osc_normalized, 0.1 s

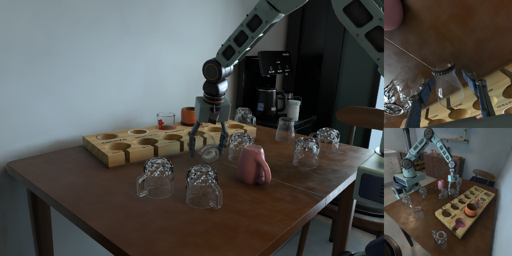R 558 129 34, 25 -17 -95, 55 84 -1, 84. Camera -81 898 373, 65 -71 -26, -73 -68 2

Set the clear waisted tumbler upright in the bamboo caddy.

[0.024, -0.013, 0.004, 0.091, 0.129, 0.001, -0.22]
